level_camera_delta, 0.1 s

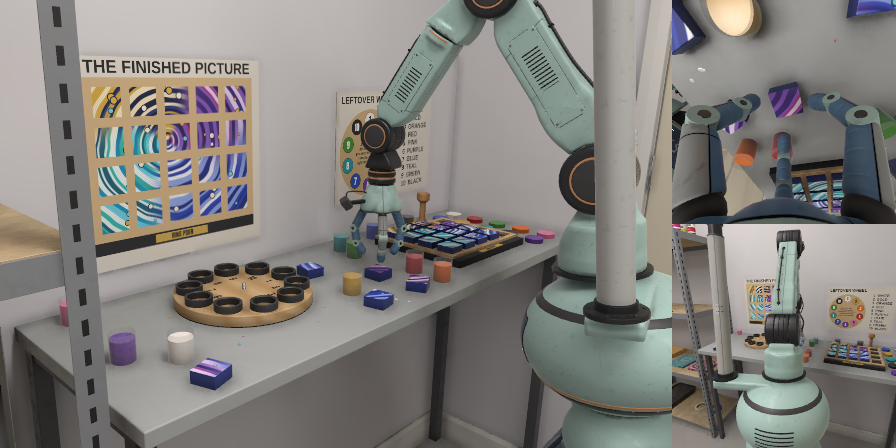R 102 383 1250, 0 100 -1, -4 1 100, 62, tips 0 -39 147, 34 20 146, -34 19 147. Base. Camera 1297, 1 25 97, 100 -2 0

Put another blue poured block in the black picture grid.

R500522501501501500501t500500500i500500500m500500500
